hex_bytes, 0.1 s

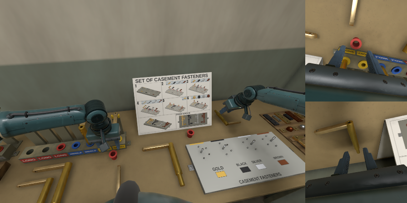R 417 502 520, -8 91 40, -98 1 -20, 36. L -179 487 287, 0 100 1, -99 0 -16, 54. Base. Camera 572, 0 64 77, 100 0 0

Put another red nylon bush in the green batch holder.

800800800800800800AD48157F684E8037F1800812800800800
